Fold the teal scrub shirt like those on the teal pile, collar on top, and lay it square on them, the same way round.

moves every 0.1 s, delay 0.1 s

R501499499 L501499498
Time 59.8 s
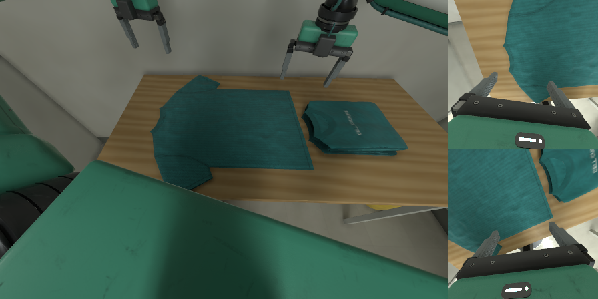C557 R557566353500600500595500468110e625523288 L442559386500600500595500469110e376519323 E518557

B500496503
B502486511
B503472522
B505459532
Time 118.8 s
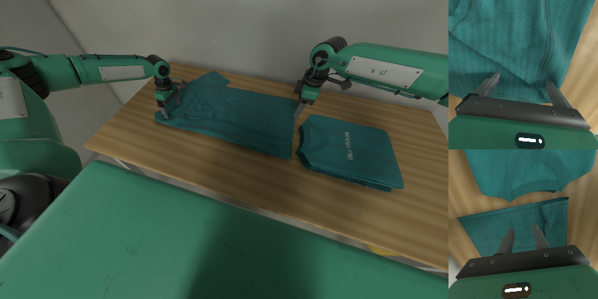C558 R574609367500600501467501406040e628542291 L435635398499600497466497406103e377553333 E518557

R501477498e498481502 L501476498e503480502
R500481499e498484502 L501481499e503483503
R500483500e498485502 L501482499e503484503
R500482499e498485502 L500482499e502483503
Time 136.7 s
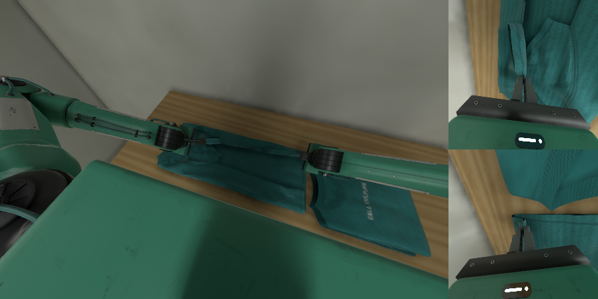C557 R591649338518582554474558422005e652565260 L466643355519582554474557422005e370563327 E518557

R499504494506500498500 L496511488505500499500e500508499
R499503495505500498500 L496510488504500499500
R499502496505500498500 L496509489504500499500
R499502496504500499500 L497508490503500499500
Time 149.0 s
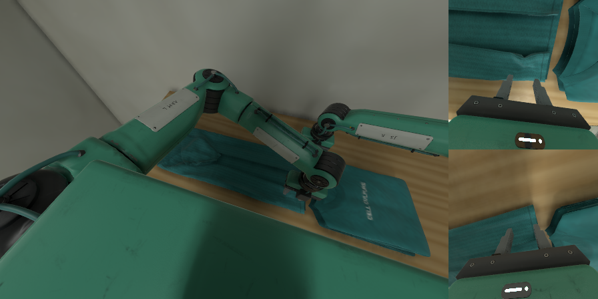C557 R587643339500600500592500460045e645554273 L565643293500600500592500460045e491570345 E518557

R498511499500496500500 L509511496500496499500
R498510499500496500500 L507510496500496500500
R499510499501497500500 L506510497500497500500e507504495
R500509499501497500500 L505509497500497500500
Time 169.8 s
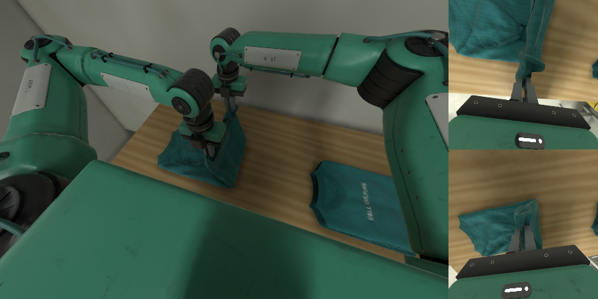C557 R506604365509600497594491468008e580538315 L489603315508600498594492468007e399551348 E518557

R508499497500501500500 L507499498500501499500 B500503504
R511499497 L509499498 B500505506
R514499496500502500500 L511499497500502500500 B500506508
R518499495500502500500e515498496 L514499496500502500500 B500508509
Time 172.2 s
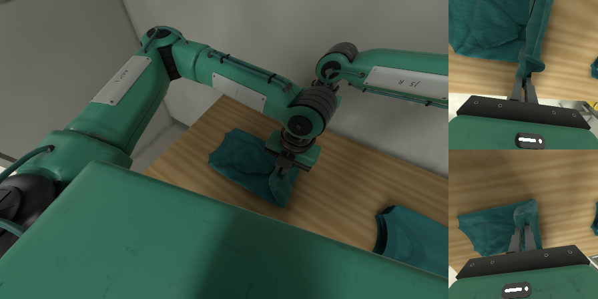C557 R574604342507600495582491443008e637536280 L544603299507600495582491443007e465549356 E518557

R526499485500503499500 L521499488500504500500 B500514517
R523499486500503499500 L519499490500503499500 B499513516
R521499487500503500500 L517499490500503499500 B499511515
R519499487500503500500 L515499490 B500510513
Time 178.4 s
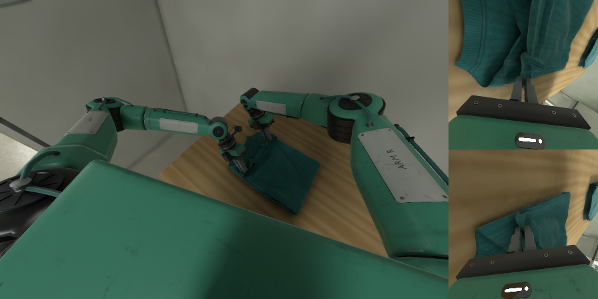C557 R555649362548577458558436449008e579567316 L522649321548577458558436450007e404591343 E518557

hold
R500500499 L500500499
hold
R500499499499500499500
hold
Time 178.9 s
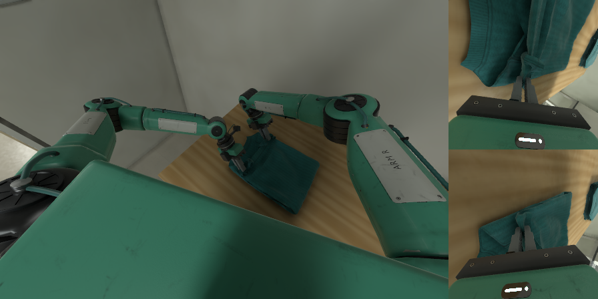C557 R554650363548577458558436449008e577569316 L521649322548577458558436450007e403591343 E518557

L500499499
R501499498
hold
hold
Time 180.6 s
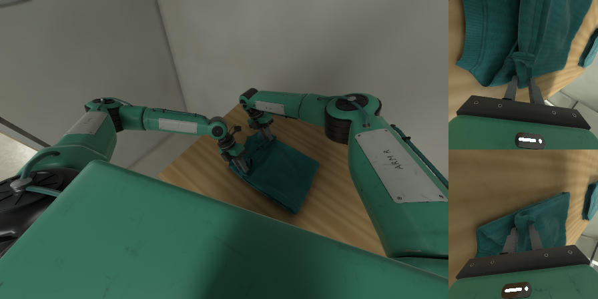C557 R555649362549576457558435450033e578568316 L522648321549576458558435450033e403591343 E518557

R503496496501500500507 L503497497501500500507
R503496496 L503497497
R502497497500500500500 L502497497
hold
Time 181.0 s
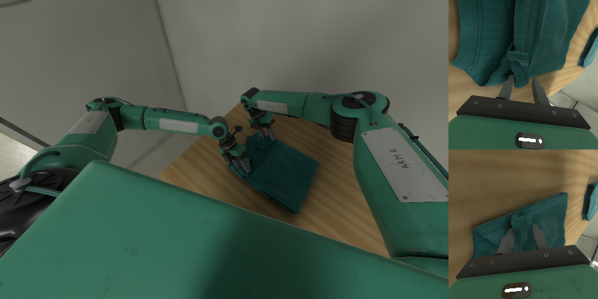C557 R555648361549577458558436450040e580566316 L523647320549576458558436450040e404591344 E518557

L501499499
hold
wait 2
R502499498502500502504 L501499498502500503504e506494505
R502498497504500505508 L501499498504500505508
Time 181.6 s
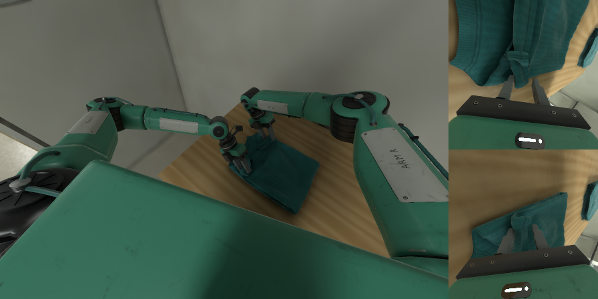C557 R556648361549576458558435450040e580566316 L523647320549577458558436450040e405591344 E518557

R503498496506500506500 L502499498505500506500
R503498496506500507505 L502500498505500507505
R502498496506500507500 L502500499506500507500
R502498496506500508505 L502500499507500507505
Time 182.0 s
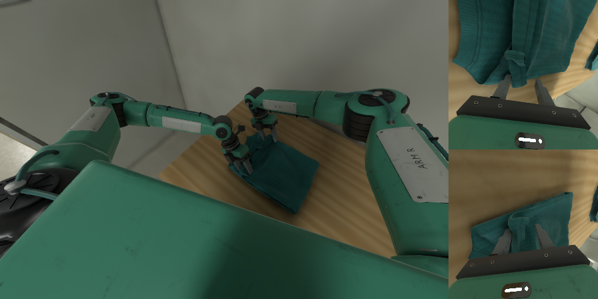C557 R556648360544582462562442446053e588564314 L523647320544582462562442446053e409588347 E518557

R502499496507500508500 L502500499507500508500
R502499497507500508506 L501500499507500509506
R502500497508500509500 L502500500507500509500
R501500497508500509506 L502500500508500509506
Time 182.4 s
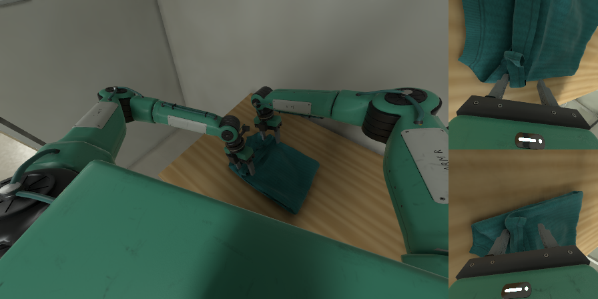C557 R557647359534589470567455442064e598561311 L524647320534589471568455442064e415585350 E518557

R501500497508501510500 L501501500508500510500
R500500498508500510503 L501501500508501510503
R501501498508500509500 L502501501508501509500
R501502497507500508500 L502502501508500508500e525491506
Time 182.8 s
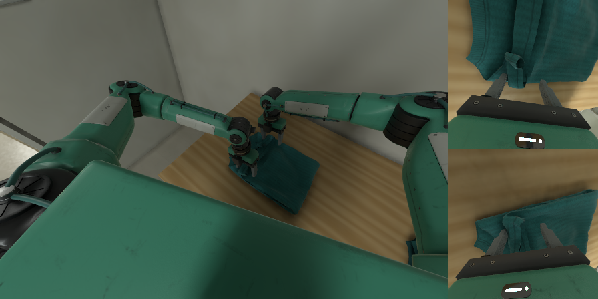C557 R557647359522596481572471437073e608560306 L524648321522596481573471438073e425582353 E518557

R500503497507500508500 L502503501507500508500
R499504498507500509505e516503490 L503504502507500509505
R499505499507500509500 L503505502507500509500
R500505499508501508500 L502505502508500508500
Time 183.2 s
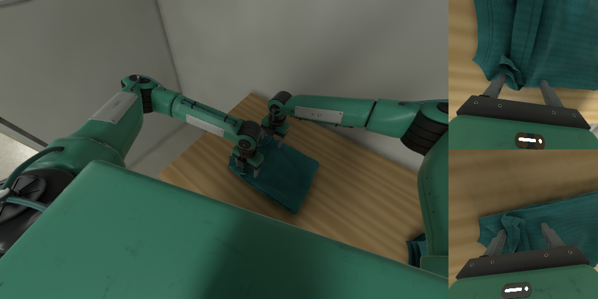C557 R557649358508599493575489435078e616561302 L525649322508599493575489435078e435579355 E518557

R499504499508500508500 L500504502508500508500
R498502500507500508500 L499502501507500508500
R496501503504500506500 L496501503504500506500
R492500505502500503500 L493500506502500503500
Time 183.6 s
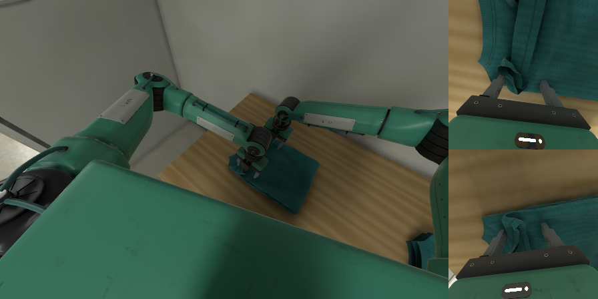C557 R557651358498600502576503435078e623563296 L526651323497600502575503435078e444577356 E518557

R487499509501500501497 L488500509501500501500
R484499512501500501500 L484500511501500500497
R483499513 L483500513501500501500
R483499513501500501500 L483499514501500501500
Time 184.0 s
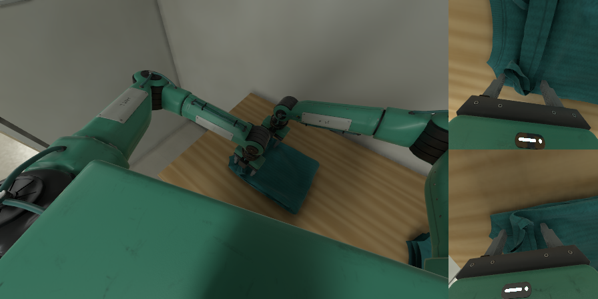C557 R552651362493600505575509435075e620564298 L521651327493600505575509435075e441576356 E518557

R485499513 L484499513
R486500512501500500496 L485500512500500500496e482494500
R484500512500500499500 L485500512e482493500
R484500513 L484500512500500499500
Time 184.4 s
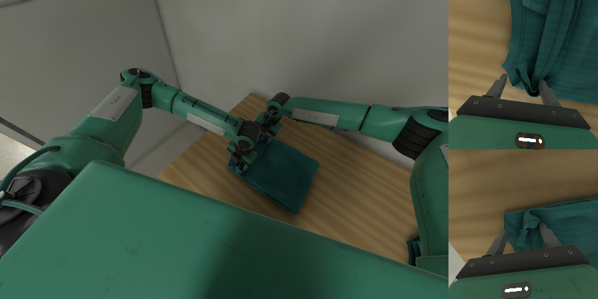C557 R546651368492599506575510435071e614566302 L515652332492600506575510435071e434574356 E518557

R484500513500500499500 L484500512
R485500511500500499496 L485500512499500499496
R487499509499500499500 L488499510
R491499508 L490499508
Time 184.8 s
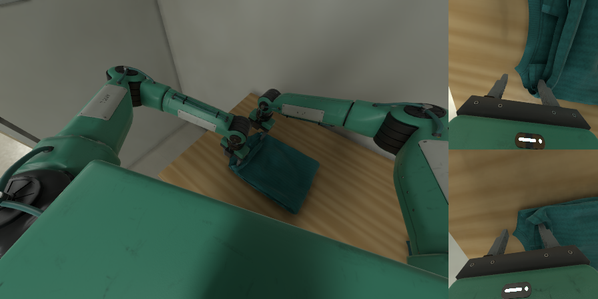C557 R539652373494600506575508435067e606567307 L509652338494600505575508435067e425572355 E518557

R494499505 L493499505500500499500
R496499503500500499500 L496499503499500499500
R498496501499500498500 L498497501499500499500
R500493500499500498500 L500493500499500498500
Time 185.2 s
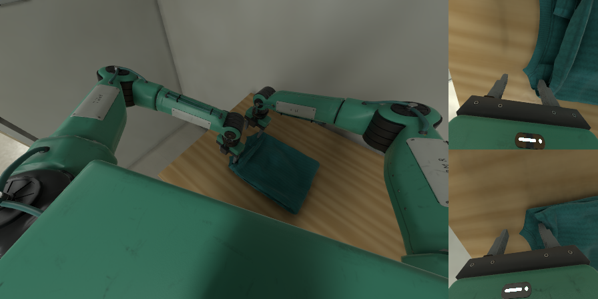C557 R536652376495600504575507435067e601568309 L505652341495600504575507435067e420572354 E518557

R500489499499500498500 L500489499499500498500
R500487498498500498500 L500487499498500498500
R500485498 L500486499
R500485499499500499500 L501485499499500499500
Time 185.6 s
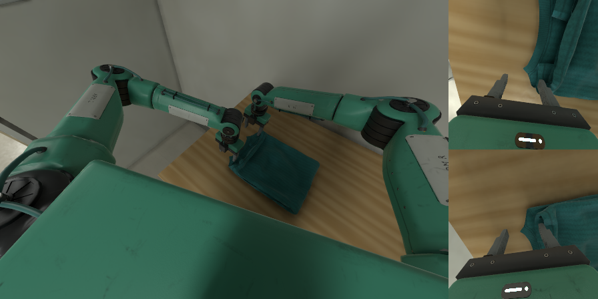C557 R536648376498600502576503435067e599565310 L505648341498600502576503435067e418570354 E518557

R501485499499500498500 L501485498499500499500
R501486499 L501487498499500499500
R500491499 L500492499499500499500
hold
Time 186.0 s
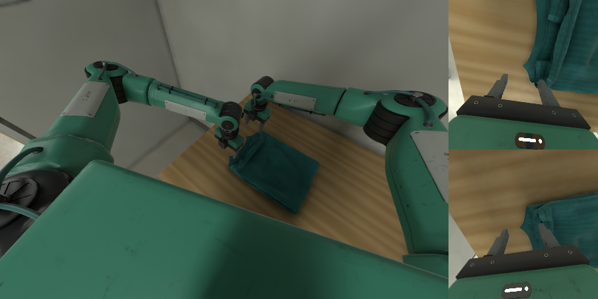C557 R536642376500600501576500435067e599562311 L505642341499600500576501435067e416568354 E518557

hold
hold
R506499495500500500492 L506499496501500500492e507496503
R510498491500500501483 L511498492501500501483e515496505
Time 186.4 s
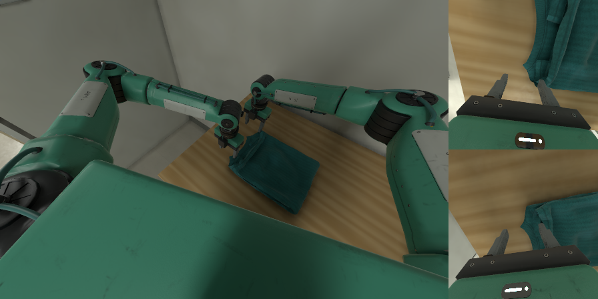C557 R536642376500600500576500435067e599562311 L505642341500600500576500435067e416568354 E518557

R514498489501500501500 L515497490e519499505
R516498489501500502489 L516498489501500502489e522504504
R516498488501500502500 L516498488502500502500e523504504
R517498487501500502488 L517498487502500502488e525503504
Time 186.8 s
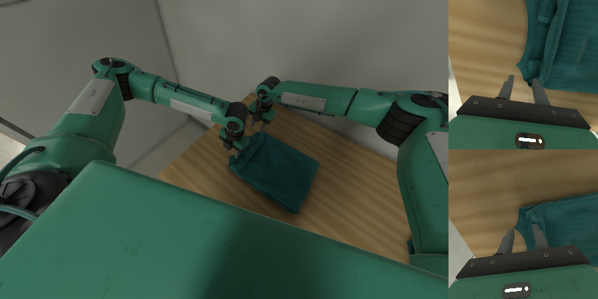C557 R541641373498600501576502435039e606561308 L510641338498600501576502434039e423567356 E518557

R517498486502500501500 L517498487502500501500e525502503
R517499486502500502490 L518499487502500501490e526501503
R516500485 L517500486502500502500
R516502485501500502493 L516501485502500502493
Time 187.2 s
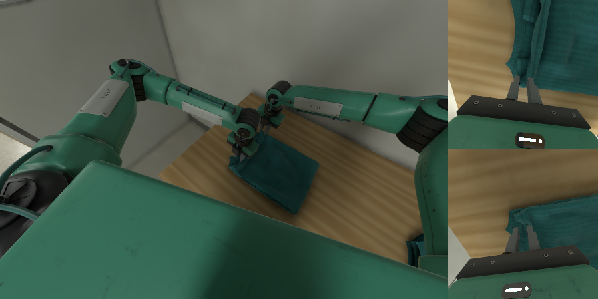C557 R548641368496600504576506435017e615560303 L517641333496600504576506435017e433568357 E518557

R516505485502500502500 L516505485502500502500
R515510485502500502497 L515510486502500502500
R512512488502500502500 L512513489502500502500
R508513492502500502500e508506493 L508514492501500502500
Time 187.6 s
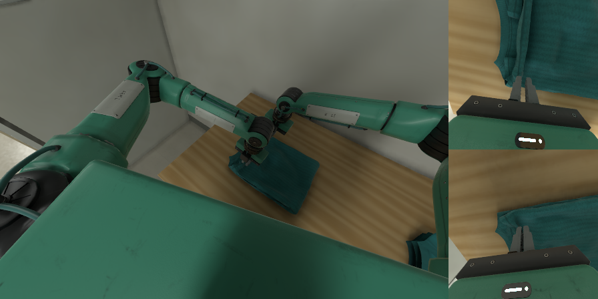C557 R554643363493600506575509435003e623561296 L523643328493600506575509435010e444570357 E518557

R504514496 L504514495
R501513497 L501513497501500500503
R500512498 L499512499501500500503
R500511499 L499511499500500500495
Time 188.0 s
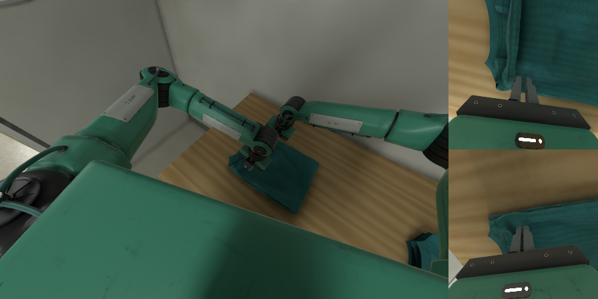C557 R557650360491599508575512435003e626564294 L527650325491599508575512435012e449574356 E518557

R500510499 L500510499
R500509499 L500509499
R499505499 L500505499
hold
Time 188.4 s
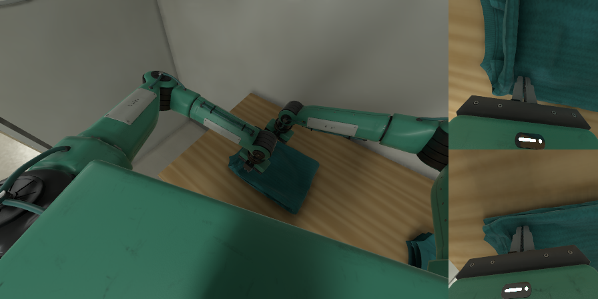C557 R557654360491599508575512435003e625566294 L527654325491599508575512435004e449577356 E518557

R499499499
R500499499
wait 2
R499499500 L499500500
L498500500
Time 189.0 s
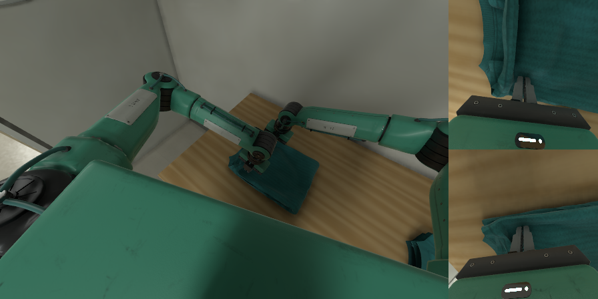C557 R557655360491599508575512435003e625567294 L527655325491599508575512435004e450577356 E518557

hold
L499499499
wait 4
R499501499 L500501499
R499502499 L499502499
R499502500 L499502500
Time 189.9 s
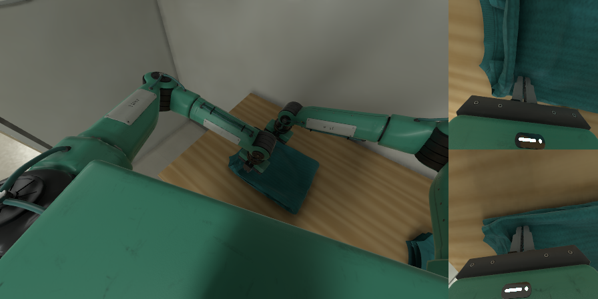C557 R557655360491599508575512435003e625567295 L526655325491599508575512435004e449577356 E518557

R499501500 L499502500
R499501499
R500501499 L499502499
hold
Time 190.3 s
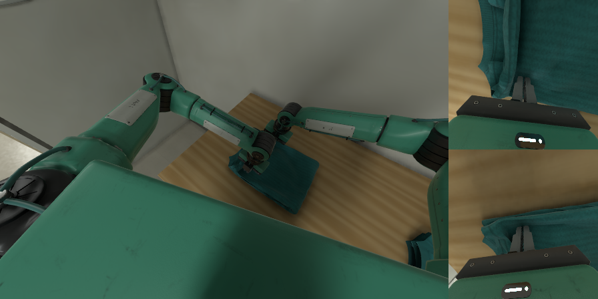C557 R557656360491599508575512435003e624567295 L526656325491599508575512435004e449578356 E518557

R499501500
L499500500
R498501500500500500508 L498501500500500500508
R497501501 L497501501
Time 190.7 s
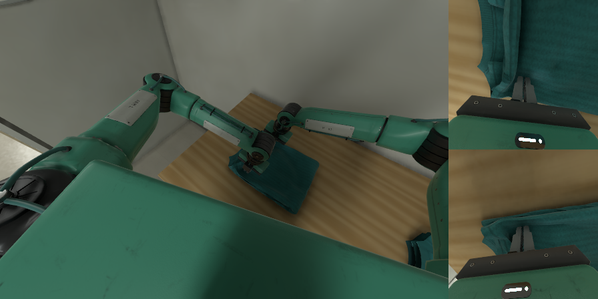C557 R557656360491599508575512435003e624568295 L526657325491599508575512435004e449578356 E518557

R496501502500500500515 L496500502500500500510
R496501502 L496500503
R497501502500500500508 L496501503500500500508
R496501503 L496501503
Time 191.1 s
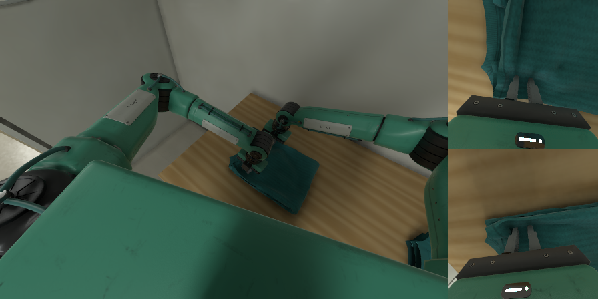C557 R555656361491599508575512435027e623568296 L525657327491599508575512435027e448578356 E518557

R496501502500500500507 L496500502500500500508
R496501502 L496500503
R496501502500501501508 L496501502500500500507
R496501502 L495501503
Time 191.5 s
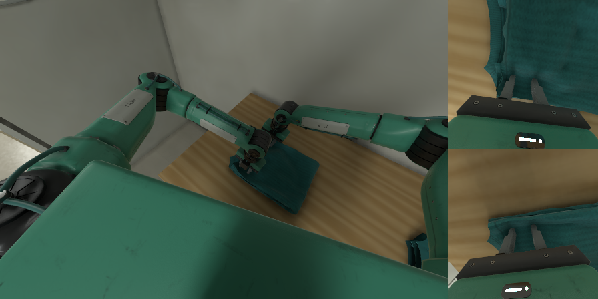C557 R554656363491599508575512435042e622568297 L524656328491599508575512435042e446578356 E518557

R496501502500500500507 L495500502501500501508
R495501502 L495500503
R496502502500500500508 L496501502500500501507
R496501502 L496501503
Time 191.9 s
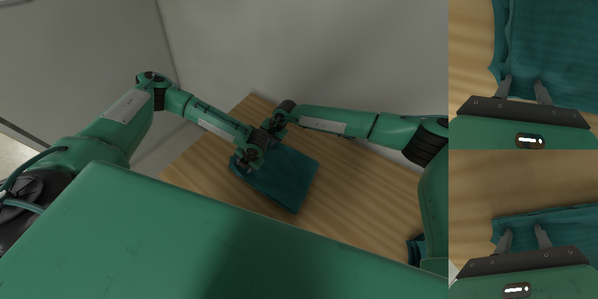C557 R553656364491599507575511435057e620568298 L522656329491599508575512435057e444577356 E518557

R496501502500500501508 L496501502500500500508
R496501503 L495501503
R496501503501500500507 L495501502501500501508
R495501503 L495501503501500501500
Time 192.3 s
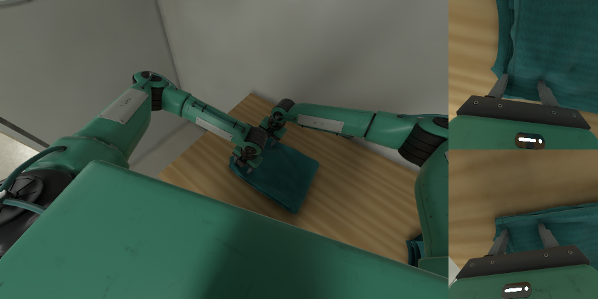C557 R551656365491599507575511435072e619568299 L521656330492599508575511435072e442577356 E518557

R496501502501500501507 L496501502501500501507
R496501502 L495501503
R497501501
R497501501
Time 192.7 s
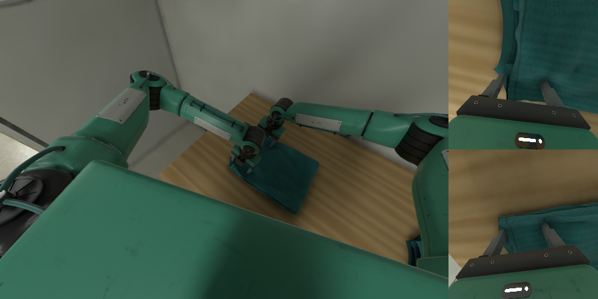C557 R550655366491599507575511435080e618568300 L519656331491599508575512435080e440576356 E518557

L498501500
hold
hold
hold
R499500502499500499497 L497499499499500499500
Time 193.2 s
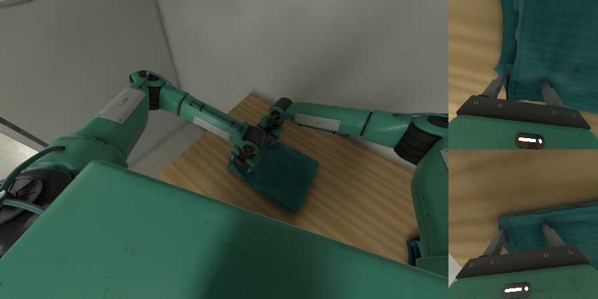C557 R550655366491599507575511435080e617569300 L519656331491599508575512435080e440576356 E518557

R498499504498500498500 L495497499498500498497
R497497505498500497500 L494497499497500497500
R497497504497500497494 L495496498497500496494
R497498504497500496500 L495497499496500496500
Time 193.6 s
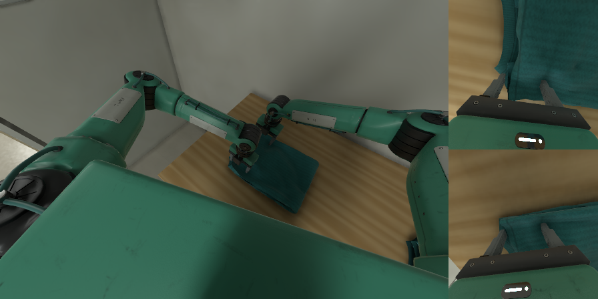C557 R549655367494600504575507435077e614568302 L518655331494600505575508435077e436576356 E518557

R496499503496500495494 L496499501496500495494
R497500502496500494500 L497501502496500495500
R497501501496500495500 L498501501496500495500
R499502500497500496500 L499502500496500496500
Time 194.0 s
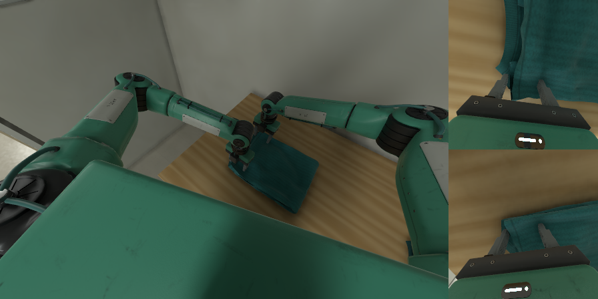C557 R548655369501600499575498434065e608568306 L516655332501600499576499435065e429577355 E518557

R500503499498500498500 L500503499
R500504499499500499500 L500504499499500498500
R501504499499500499500 L500504499499500499500
hold
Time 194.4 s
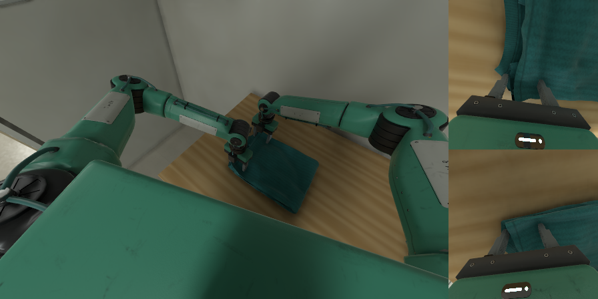C557 R548657369505600495575493434065e605568307 L516657332506600495575492435065e426579354 E518557

hold
R500500499
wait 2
R501501499499500499500 L501501499500500499500
R501502498499500498500 L501502499
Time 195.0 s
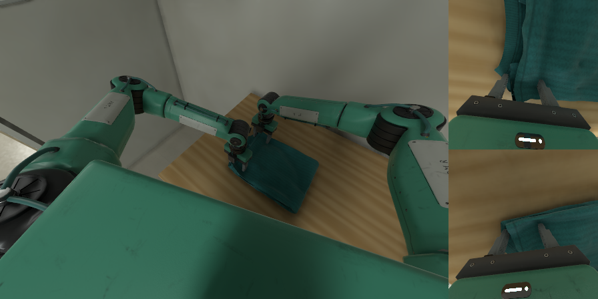C557 R548657370506600494575492434065e604569308 L516657332506600494575492435065e425579354 E518557

R500502498 L500503499499500499500
R500502498 L500503499
L501503499
R501503499
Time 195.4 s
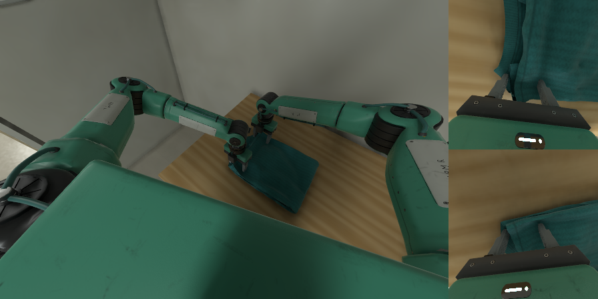C557 R548657370508599494575490434065e603569308 L516658332507600494575490435065e425580354 E518557

hold
R501503498499500500496 L500503499500500500496
L501503498
R502504497500500500492 L502503497500500500496
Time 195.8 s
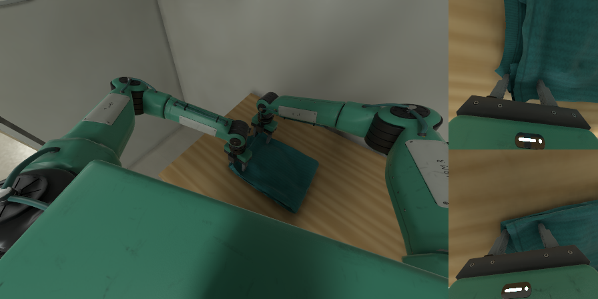C557 R548657370508599493575490434061e603569309 L516658332507600494575491435061e425580354 E518557

R502503497 L502502497
R503503496500499500495 L502502497499501500496
L503502496
R503503497499500500496 L502503496500500500495
